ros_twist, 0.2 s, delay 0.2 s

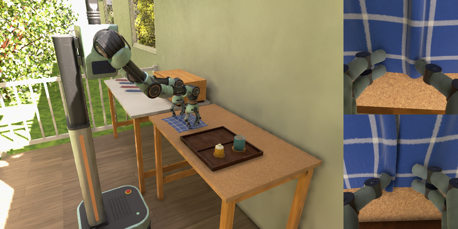R 578 -102 26, 1 0 -100, 100 0 1, 28, tips 0 -23 145, 12 23 146, -12 22 146. L 578 103 26, 0 0 -100, -100 0 0, 39, tips 0 28 145, 12 -27 146, -12 -28 146. Base. Camera -135 -1265 677, 40 83 -39, 90 -44 -2

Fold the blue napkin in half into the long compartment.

right_twist: {linear: {x: 0.000, y: 0.002, z: -0.018}, angular: {x: 0.00, y: 0.00, z: 0.00}}
right_gripper: {position: 0.026}
right_thumb: {thumb_x: 0.000, thumb_y: -0.038, thumb_z: 0.011}
right_index: {index_x: 0.000, index_y: 0.021, index_z: 0.008}
right_middle: {middle_x: 0.000, middle_y: 0.023, middle_z: 0.008}
left_twist: {linear: {x: -0.001, y: -0.002, z: -0.017}, angular: {x: 0.00, y: 0.00, z: 0.00}}
left_gripper: {position: 0.041}
left_thumb: {thumb_x: 0.000, thumb_y: 0.000, thumb_z: 0.000}
left_index: {index_x: 0.000, index_y: 0.000, index_z: 0.000}
left_middle: {middle_x: 0.000, middle_y: 0.000, middle_z: 0.000}
cmd_vel: {linear: {x: 0.000, y: 0.000}, angular: {z: 0.00}}
